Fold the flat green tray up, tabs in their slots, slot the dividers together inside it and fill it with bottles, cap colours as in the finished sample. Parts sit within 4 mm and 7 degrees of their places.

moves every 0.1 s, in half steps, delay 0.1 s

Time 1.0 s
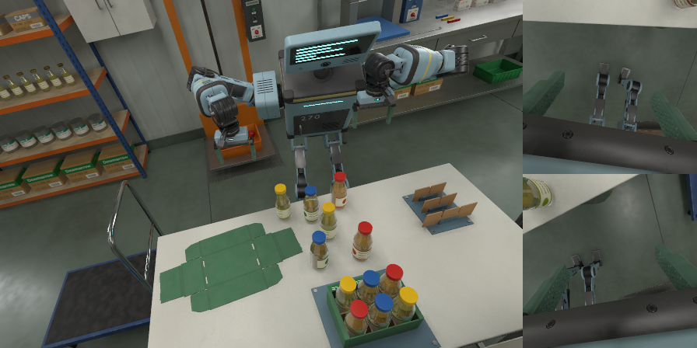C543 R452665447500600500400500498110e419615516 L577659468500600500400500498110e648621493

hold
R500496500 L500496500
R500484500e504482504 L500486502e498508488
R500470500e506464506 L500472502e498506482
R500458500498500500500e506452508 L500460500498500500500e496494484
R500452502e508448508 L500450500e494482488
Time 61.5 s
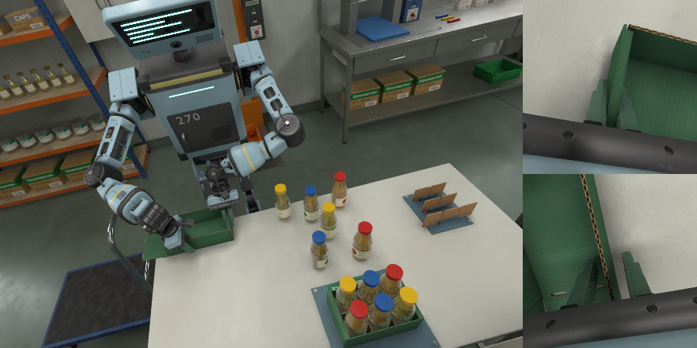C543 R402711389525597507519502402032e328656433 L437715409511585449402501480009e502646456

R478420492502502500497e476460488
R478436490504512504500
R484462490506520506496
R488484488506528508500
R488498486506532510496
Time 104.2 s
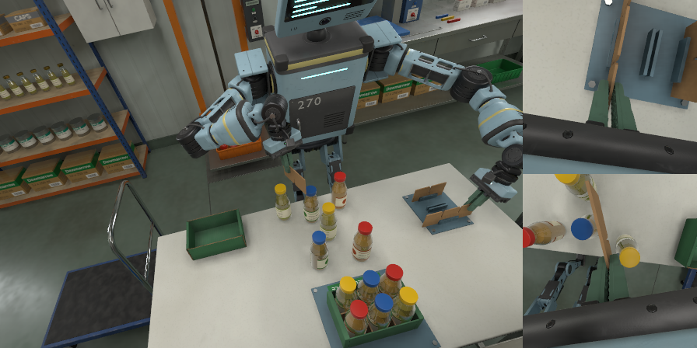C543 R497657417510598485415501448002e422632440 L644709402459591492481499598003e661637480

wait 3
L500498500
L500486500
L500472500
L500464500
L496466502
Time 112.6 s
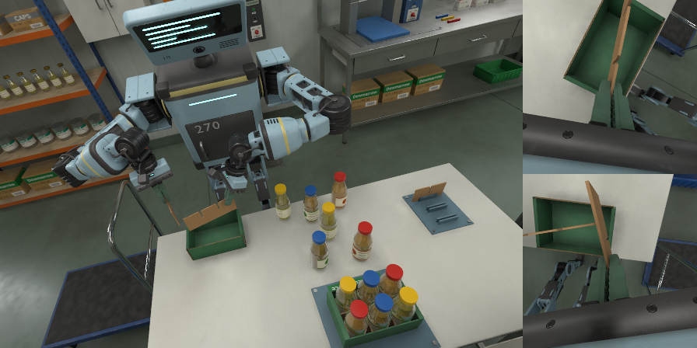C543 R397657397510598485415501448002e322632420 L442680405463591480454501589002e537621436

R506510502 L492546500
R512520504e502496498 L492544500
R522534506e506494496 L494544498500504500500
R528544508e514508492 L498542492500512500500
R532552508e520524490 L502542488500522500500
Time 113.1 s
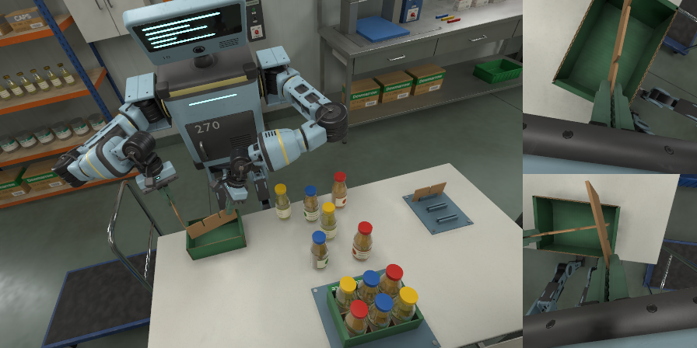C543 R401662398510598485415501448002e322631419 L440691405462591481457501590003e534627435

R532554508 L508554482500530500500
R534552505500500500500 L508560482500530500500
R534552507 L512562486500524498500
R534550507 L510568492500516496500
R532548504 L506568496
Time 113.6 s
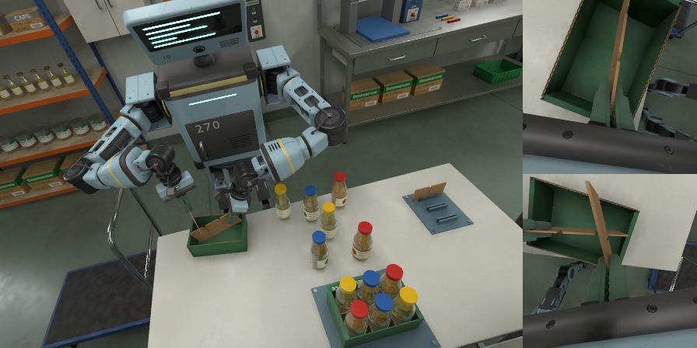C543 R410676401510598485415501448002e329639417 L441699401458590490478501598003e534632435

R524538502 L506562500
R516524502498500502500 L504554500
R508510500 L504544502
R504502498500500500500
hold
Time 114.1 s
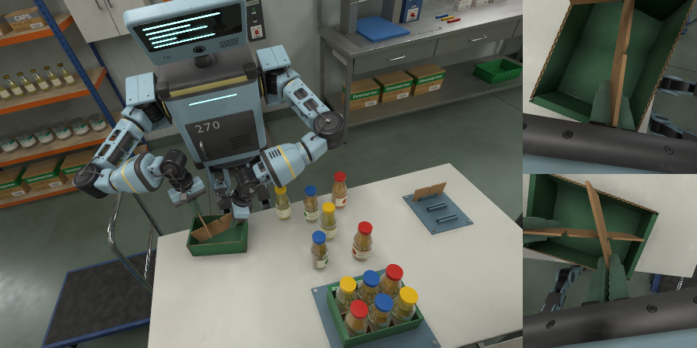C543 R415684402509598484414500448002e334644415 L441705401458590489480502598003e533636435

hold
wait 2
R500498494
R498498492
hold
hold
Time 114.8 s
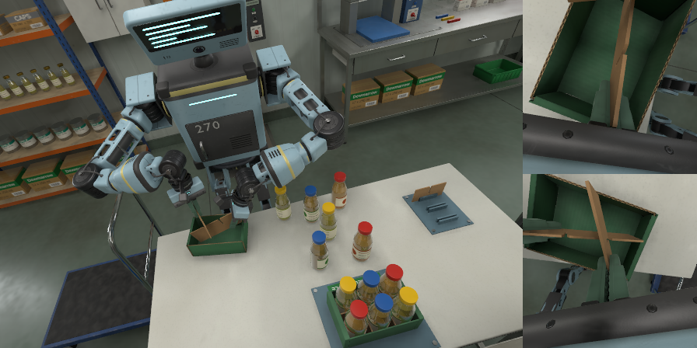C543 R414683402510598485414500448002e334644415 L441705401458590489480502598003e533636435

hold
R500488498 L504522502
R500472498 L504516502
R502452498 L504510500e496496498
R502442498 L504504500
R502448498
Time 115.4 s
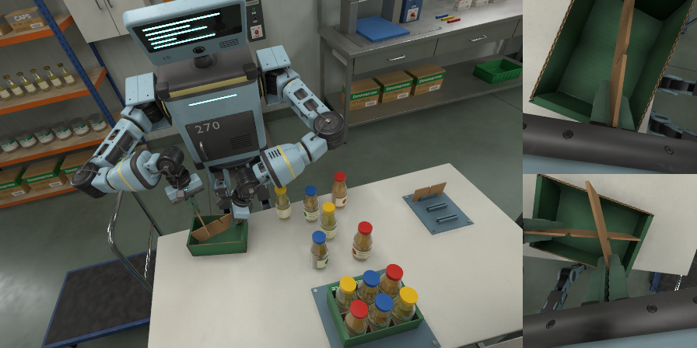C543 R414678402510598485414500448002e334641414 L441705401458590490480502598003e533635435

R500464498 L502502500502500498510
R500484500
R500496500
hold
hold
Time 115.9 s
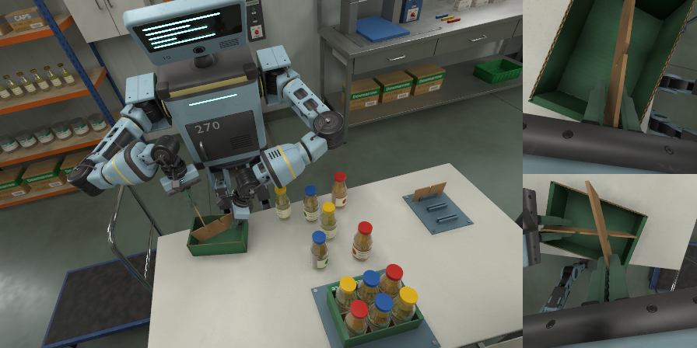C543 R415669401509598485415500448002e335637413 L441705401459591491480501598013e532635435

hold
hold
R500504500
R500506502
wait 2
R494502504500506500500
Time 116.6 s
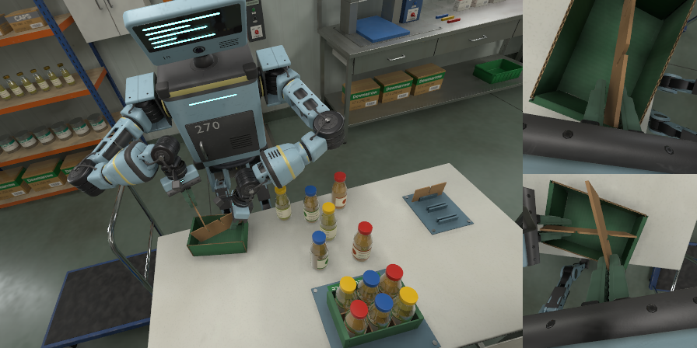C543 R414670402509598485414500448002e335638413 L441705401459591491480501598013e532635435

R486502506502512500500 L500502502500500498500
R476502508502520500500 L500494502500500494500
R470502510500526500500 L500486500502500488500
R474502510500522500500 L500476500504500480500
R482502508500516500500 L500468500506500474500
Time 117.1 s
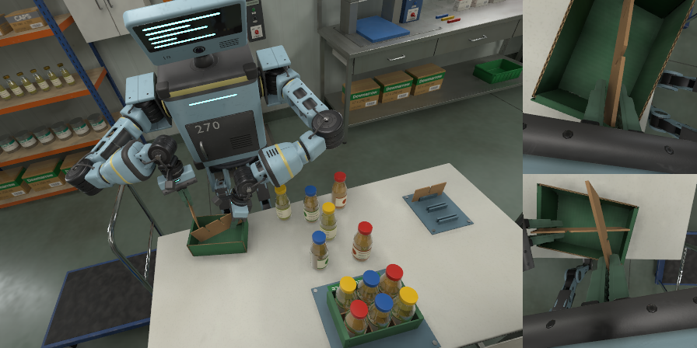C543 R410670403508598484408501460002e332638415 L441704401463593491480501598013e531633434

R490502504e492492504 L500464502506500472500
L502466502506500472500
L502472500504500476500
L500480502504500482500
L500490502
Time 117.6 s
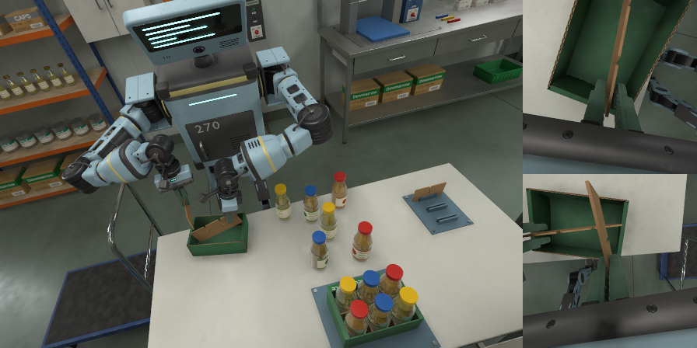C543 R407670404507598483406501467002e329637416 L442694401486599496480501598013e520622428

L500498500
hold
L500500500500500500487
R500500500
hold
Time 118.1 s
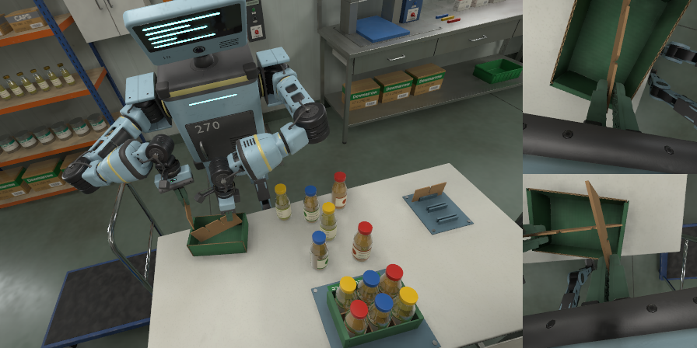C543 R407670404507598483406501467002e329637416 L442693401490599497480501598003e518621428

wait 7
R500498500
hold
hold
hold
L500498500498500504500
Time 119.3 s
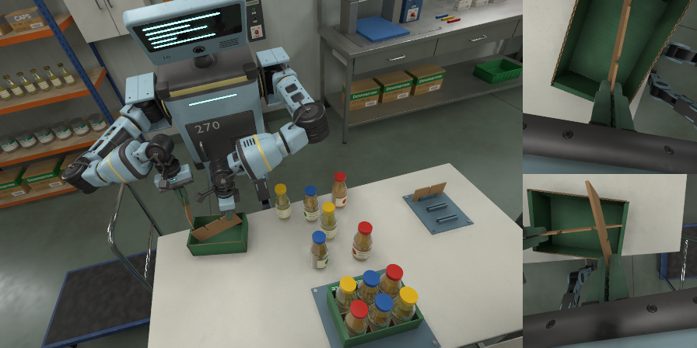C543 R407670404507598483406501467002e330637416 L442693401490599497480501598002e518621428

L500496500498498508500
L502492502498494514500
L502488502496494520500
L502488502496494522500e540504515
L502492502496494520500
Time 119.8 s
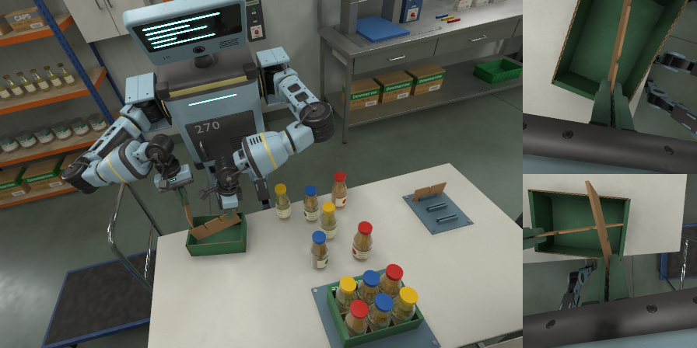C543 R407670404507598483406501467002e329637416 L442691401480598494477501597002e524622430

L502504500496496518500
L504516500496498518500
L506522500498502518500
R502502500 L506524496498508514500
R506508500 L504528488498518508500
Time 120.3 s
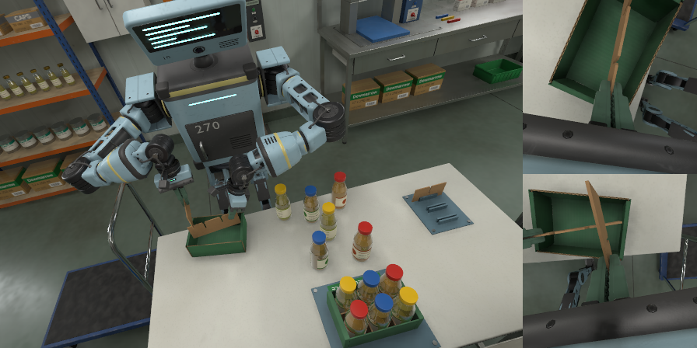C543 R407670404507598483406501467002e329637416 L443693402464593490475500597002e533627434

R512518500 L504532482498528504500
R520530500 L502534482500532502500
R528540500 L502534484500528500500
R532546500 L502536490500518500500
R532544500500500500500 L502536496e490514498
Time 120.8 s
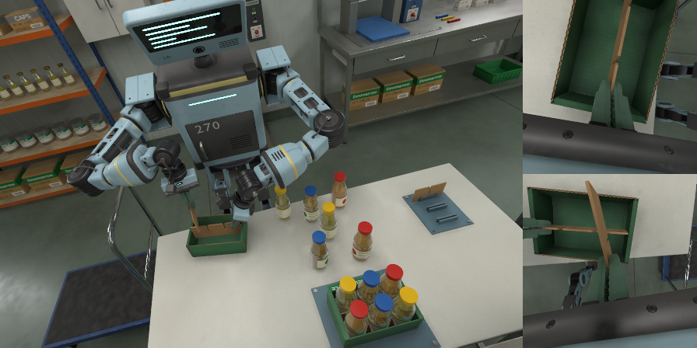C543 R412676404506598483406501467002e333640415 L444702398459591499498500600002e532634434

R524536500 L502532498
R516522500 L500522498498500500500
R508510500
hold
hold
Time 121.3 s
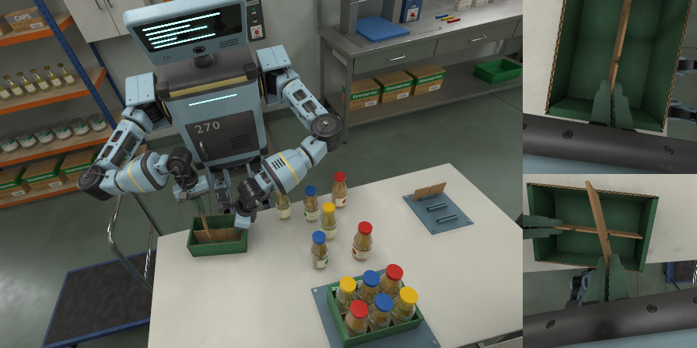C543 R417684404506598483406500467002e338645414 L444709397459591500501500600002e531637434

hold
R500510500
R500520500
R500528500498502500500 L500502502
R500530498496508500500 L500500502
R504524500498520500500
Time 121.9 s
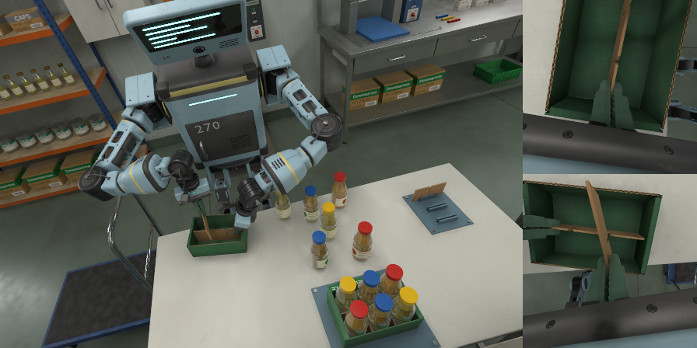C543 R418688404506598483405500468002e338647414 L444709397459591500501501600002e531637434

R508516502500532500500
R508514502500536500500 L500500500
R508516502500534500500
R506526502500524500500
R502538502500512500500
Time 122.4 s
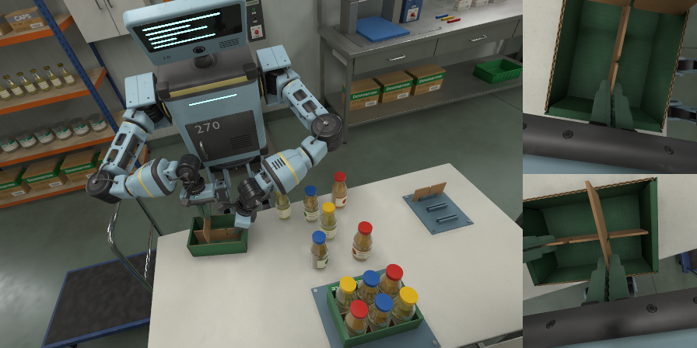C543 R419693404502598481400501494002e342652415 L444709397459591500501500600002e531637434

R500540500e498512506
R500530500
R500516500
R500506502500500500500
hold
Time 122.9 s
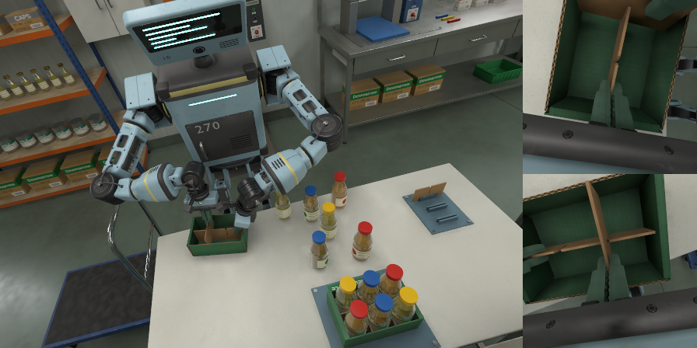C543 R420701404501598481400501499002e342655416 L444709397459591500502500600002e531637434

hold
hold
R500504500
R500512500
R500522502
R500528502 L500500500500500500520
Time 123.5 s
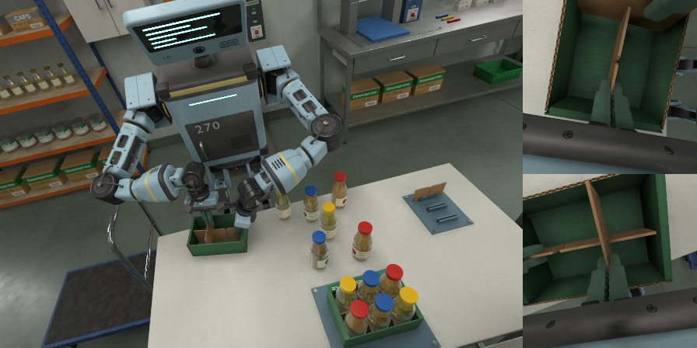C543 R420702404501598481400501499002e342656416 L444709397459591501502500600002e531637434

R500524500
R500516500 L500496498
R500508500 L506478500
R500502500500500500514 L510458500
L512448500
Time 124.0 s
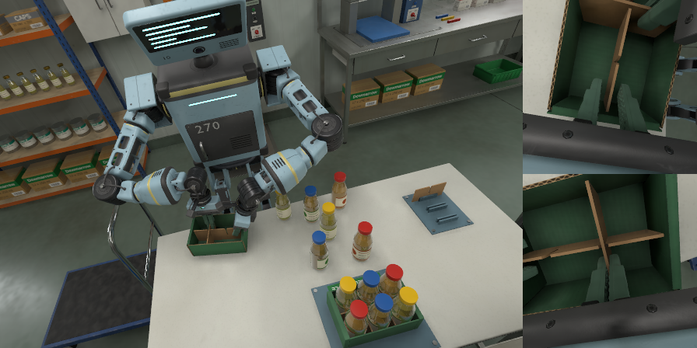C543 R420707405501598481400501499002e342658418 L445707397459591501502500600022e531636434

R500496500 L514448502500500500506
R500478502 L522454504502500496500
R500456502 L534456507502498492516e520462506
R500446504 L552444511502498488500e530448512
R502450504500502498500 L568432515502498484509
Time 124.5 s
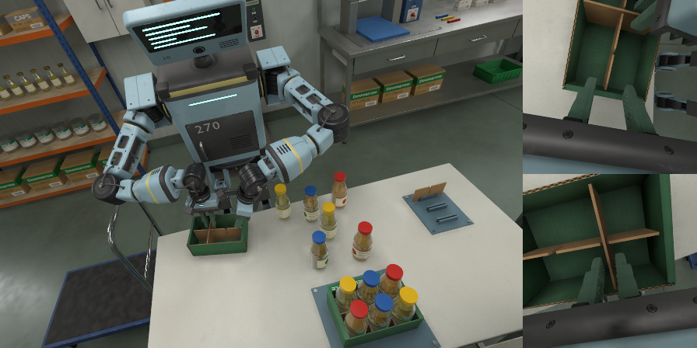C543 R420702405501598481400501499016e342656417 L450693398462592501501500600040e537628436

R506462502500504492500 L576432517504496482500
R510474498502506486505 L582438517504496482505
R514474494504508476500 L588454519502498482500
R520466492504512468503 L594470519502498484500e547466543
R520462492507514466500 L602484522504496484500
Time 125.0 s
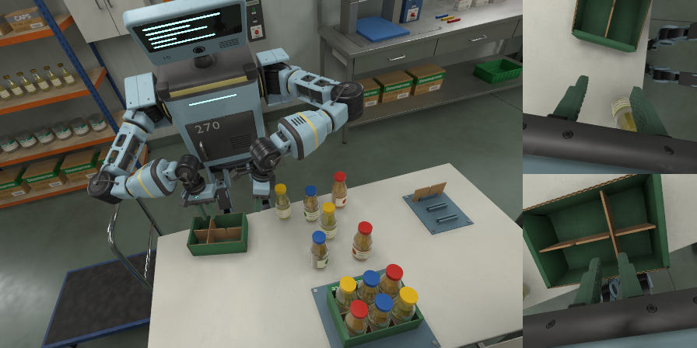C543 R422692405511598482401512503021e340654416 L471677402476597502497498600055e548615444

R522462494507512466503 L606494522502496484500
R522462494509512466500 L610502522502498484500
R522460492509512466503e470498516 L610502522502498484500e547494559
R520460492511512466500 L608500522502498486500e543492561
R520460492513512464503 L608500522502498486500e539496561
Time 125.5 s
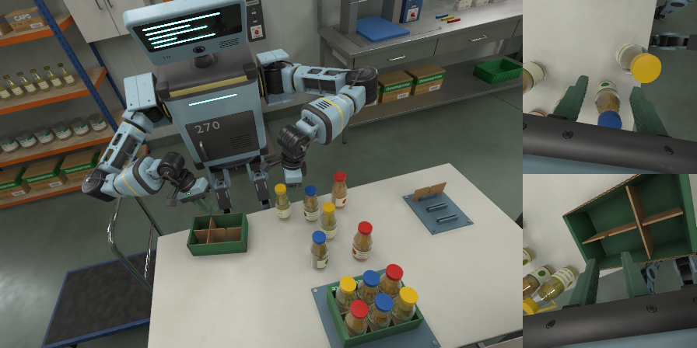C543 R427681403539591486410541517029e332654421 L500675408490599503494496600055e562611458

R520460492513510466500 L608502522502496484500e537500561
R520458492513510466504 L608502522500496484500e533502561
R520458494515510466500 L610500522500498484500e529504560
R520458494515508466503 L608498522500498486500e525504558
R520458492517508466500 L608500522500496486500e521504556
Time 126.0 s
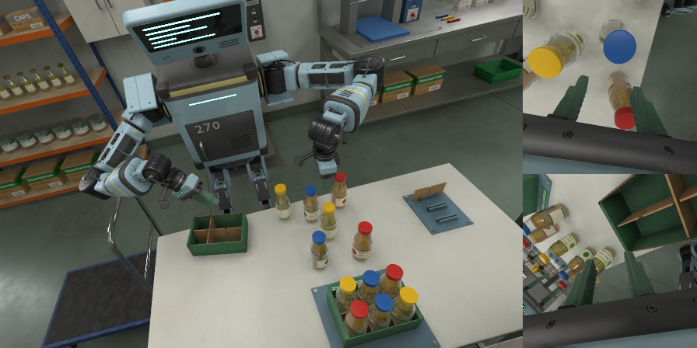C543 R433670401565575491430564531036e327656425 L529675415503600504491496599055e572612475

R518458492516506468503 L610502522502496484500
R518454492516506468500 L610498520500496484500
R518458494519506466503 L608502522500496484500
R518458494519504466500 L608500522500498484500
R518456494518502468503 L608500522500498484500
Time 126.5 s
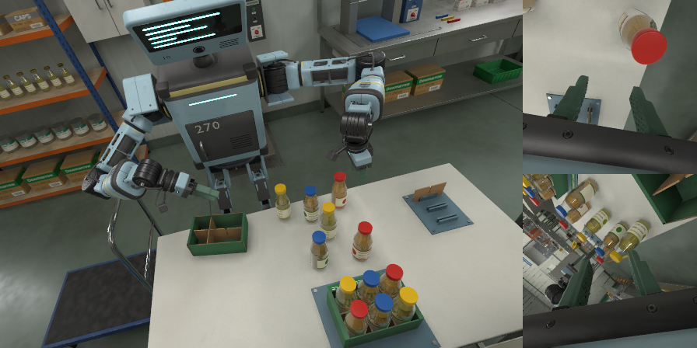C543 R438658400585553497454576546045e325659429 L559675421517598506487497599055e576614490

R518454492520502468500 L608504522500498486500
R516456492520502468504 L606510520500496486500
R516456494520500468500 L602520520500496486500
R516458494520500470500 L598534520500498486500
R512466496518498476500 L594548517498498486500e502506514
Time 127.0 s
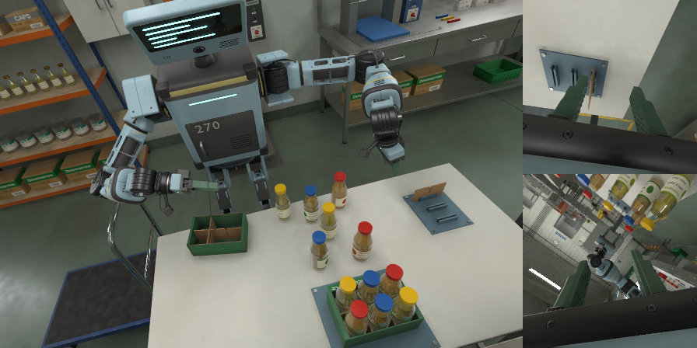C543 R442646398597526503478576561052e329666431 L588677427529595507484498599055e578617500

R508474496512498482500 L590558515498498486500
R504486498 L588560515498498488500
L582562517500498488500
L568550513498498490500
L548536509498498492500
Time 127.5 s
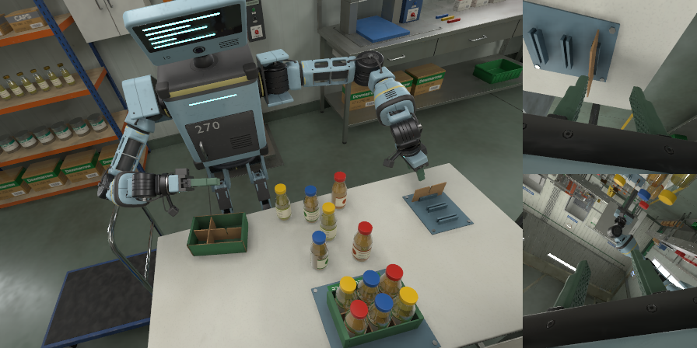C543 R444640397599512506487572568052e332669431 L612692432540591508482499598055e578620501

L524518504
hold
hold
hold
L500500500
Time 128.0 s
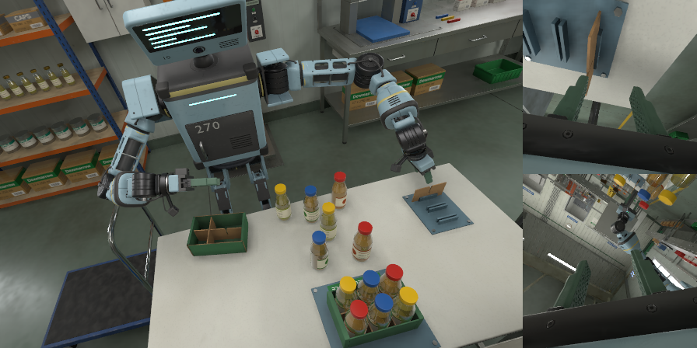C543 R444640397599512506487572568052e332669431 L619696434543590507481501598055e578621500

B500498500
B499492500
B498488500
B499488500
hold
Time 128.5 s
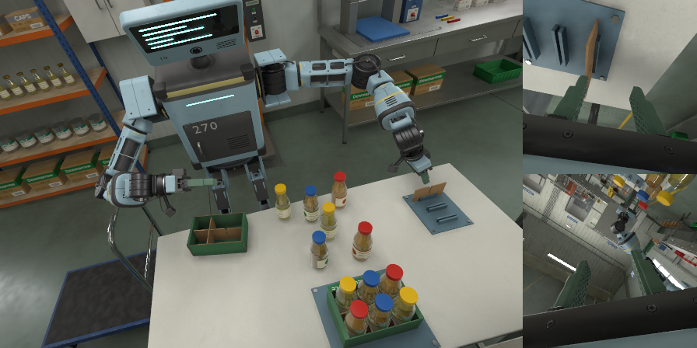C543 R441640397599512506487572568052e329669431 L615696434543590507481501598055e575621500

hold
R510500500502500500500
hold
hold
hold
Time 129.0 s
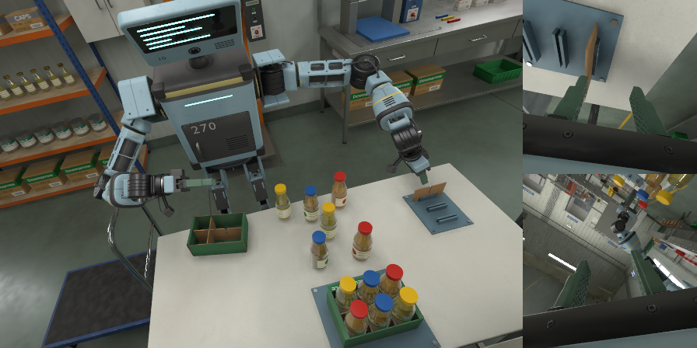C543 R440640397599512506487572569052e328669431 L615697433543590507481501598055e574621500

hold
hold
hold
hold
L504504490500500500495
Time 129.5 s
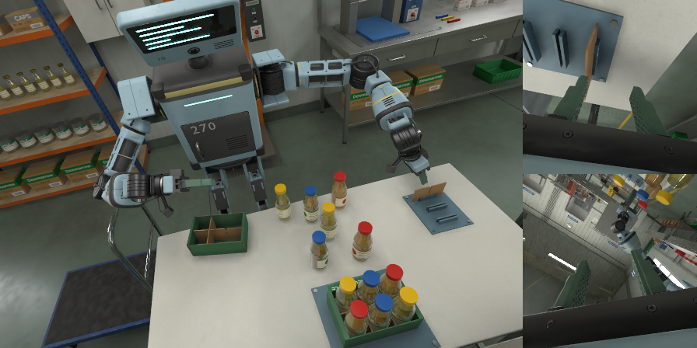C543 R440640397599512506487572569052e328669431 L615696433543590507481501598055e574621500

L512512478502498500485
L523522464504498500500
L527530460504498502492
L526536474
L522540490502500500497
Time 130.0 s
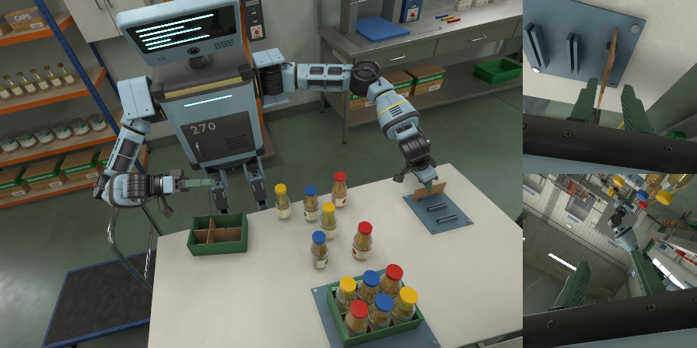C543 R440640397599512506487572569052e328669431 L619702426542590510480498598032e572622489

L516534500
L512524502
L506512502
hold
hold
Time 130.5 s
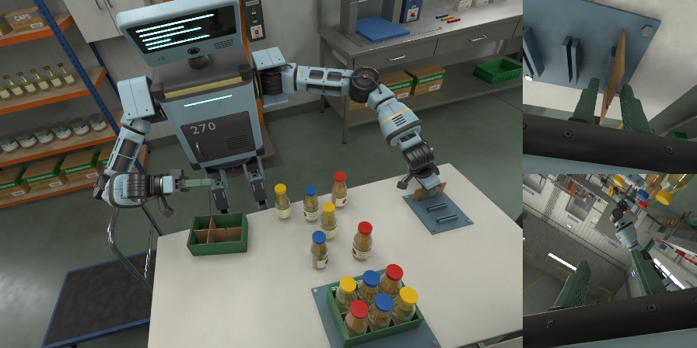C543 R440640397599512506487572569052e328669431 L623708426542590511480498598029e570626483

L500498500498500500472
hold
hold
L500500500
hold
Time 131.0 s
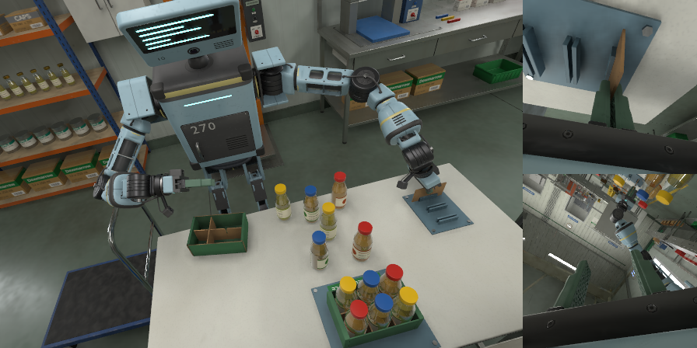C543 R440640397599512506487572569052e328669431 L623708426542590510480498598002e571626484

hold
L500498500
L500486500
L500472500
L500466500
L498466500
L486464498500502504500
